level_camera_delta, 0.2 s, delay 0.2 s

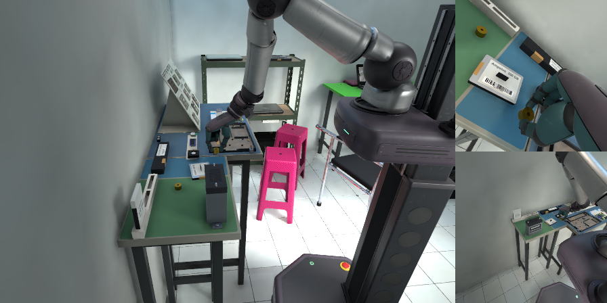R -38 443 861, -6 100 2, -99 -5 -13, 7, tips 15 31 124, 16 62 125, 6 44 70, -10 40 62, -21 39 56. Base. Camera 502, 0 47 88, 100 -1 0

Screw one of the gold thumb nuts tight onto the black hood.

R501457447503484509493t501512497i502489497m500500495r500501495l500501497
